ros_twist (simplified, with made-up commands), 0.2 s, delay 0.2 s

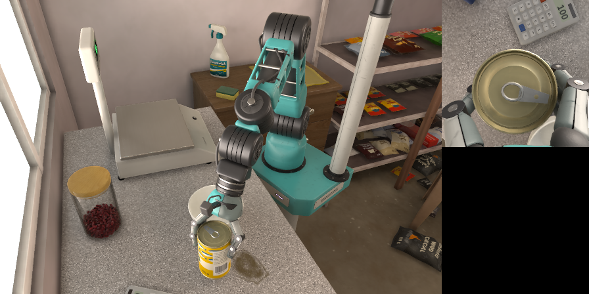R 534 233 126, 46 16 -87, 35 -94 1, 67, tips 0 -42 121, 19 34 123, 0 40 123, -19 38 123. Camera 814 589 732, -51 -61 -60, -77 64 0

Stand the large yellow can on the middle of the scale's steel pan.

twist: {linear: {x: -0.059, y: -0.196, z: 0.118}, angular: {x: 0.01, y: 0.00, z: -0.41}}
gripper: {position: 0.052}
thumb: {thumb_x: 0.000, thumb_y: 0.000, thumb_z: 0.000}
index: {index_x: 0.000, index_y: 0.000, index_z: 0.000}
middle: {middle_x: 0.000, middle_y: 0.000, middle_z: 0.000}
ring: {ring_x: 0.000, ring_y: 0.000, ring_z: 0.000}
